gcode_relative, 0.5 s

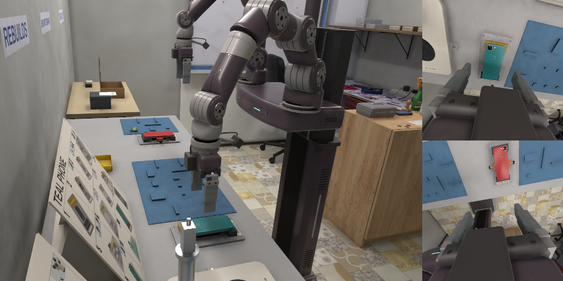R 345 -227 283, 0 0 -100, 0 -100 0, 94. L 453 410 115, 0 0 -100, 0 -100 0, 94. Base. Camera 690 1092 534, -32 -88 -35, -94 32 6

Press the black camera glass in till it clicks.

M2
